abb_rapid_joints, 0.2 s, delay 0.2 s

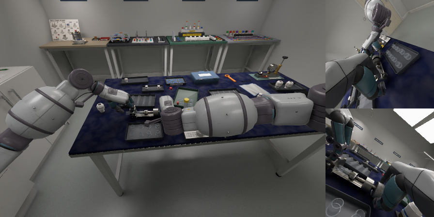R joints 118 36 -106 117 8 -78 101, 785 -25 37, 49 0 -87, 87 1 49, 31, tips 22 22 152, 22 92 155, 9 56 79. L joints 80 45 -37 99 90 -73 -59, 769 181 60, 27 -12 -95, -1 99 -13, 17, tips 21 -32 153, 23 -84 155, 9 -55 93. Torso joints 306. Base. Head -1 40. Camera 251 -3 506, 77 -2 -64, -2 -100 0
T_ROB_R: MoveAbsJ [118.1,36.0,-105.8,117.0,7.5,-78.1,101.0], vmax, fine, tool0;
T_ROB_R: g_MoveTo 31.2;
T_ROB_R: Set_thumb [21.7,22.5,152.4];
T_ROB_R: Set_index [21.6,92.4,154.8];
T_ROB_R: Set_middle [8.9,55.7,78.7];
T_ROB_L: MoveAbsJ [80.5,44.9,-37.0,98.7,89.5,-72.5,-58.8], vmax, fine, tool0;
T_ROB_L: g_MoveTo 17.2;
T_ROB_L: Set_thumb [21.3,-31.8,153.4];
T_ROB_L: Set_index [22.6,-84.2,154.8];
T_ROB_L: Set_middle [8.9,-54.6,92.9];
Set_torso [305.8];
Set_base [0.0,0.0,0.0];
Set_head [-1.3,40.3];

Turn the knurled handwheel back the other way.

T_ROB_R: MoveAbsJ [121.3,35.4,-103.7,112.7,26.4,-72.9,93.6], vmax, fine, tool0;
T_ROB_R: g_MoveTo 35.5;
T_ROB_R: Set_thumb [22.3,18.6,153.3];
T_ROB_R: Set_index [21.6,95.8,154.9];
T_ROB_R: Set_middle [8.9,55.8,78.6];
T_ROB_L: MoveAbsJ [80.6,44.4,-38.5,97.6,87.8,-73.2,-59.1], vmax, fine, tool0;
T_ROB_L: g_MoveTo 15.4;
T_ROB_L: Set_thumb [21.1,-31.3,153.4];
T_ROB_L: Set_index [24.6,-81.1,154.2];
T_ROB_L: Set_middle [8.8,-54.6,93.0];
Set_torso [304.7];
Set_base [-0.1,-0.1,0.0];
Set_head [-1.5,40.4];
